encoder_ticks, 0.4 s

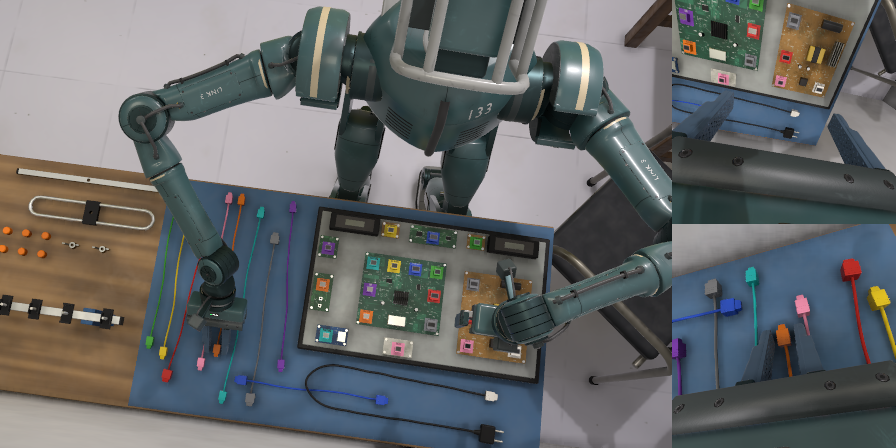R joints 77 67 -104 101 -148 36 -111, 560 -359 16, 71 0 -70, 0 -100 1, 25. L joints 106 38 -90 98 104 -98 62, 456 151 235, 0 0 -100, 0 100 0, 110. Torso joints 315. Base. Camera 566 -121 1420, -21 -2 -98, -15 99 1
2919,2808,863,3197,359,2460,786,25,3251,2476,1025,3166,3229,937,2749,110,315,0,0,2048

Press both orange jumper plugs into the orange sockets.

2922,2808,859,3197,358,2460,788,0,3251,2476,1025,3166,3229,936,2749,110,315,0,0,2048
